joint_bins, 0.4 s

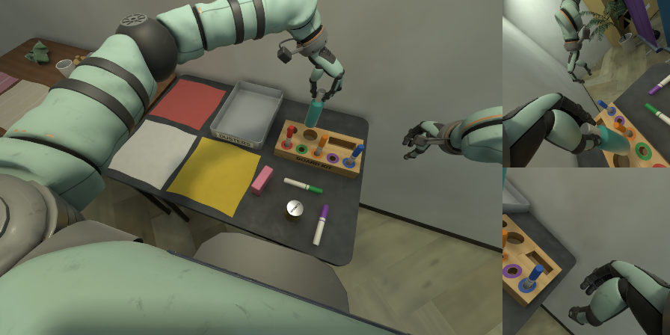R joints 63 77 -69 119 68 -71 94, 483 -266 210, 0 5 -100, 100 -7 0, 30, tips 12 18 105, 17 61 105, 3 61 105. L joints 86 31 -70 65 134 -75 -25, 536 -22 278, -1 0 -100, 1 100 0, 13, tips 12 -25 105, 18 -50 106, 3 -52 105. Torso joints 326. Base. Head 17 57. Camera 85 19 639, 47 16 -87, 29 -96 -2

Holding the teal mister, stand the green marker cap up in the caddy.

124 96 120 149 110 84 183 96 128 128 128 128 128 128 128 128 128 125 109 140 58 144 97 87 0 128 128 128 128 128 128 128 128 128 128 128 128 128 128 128
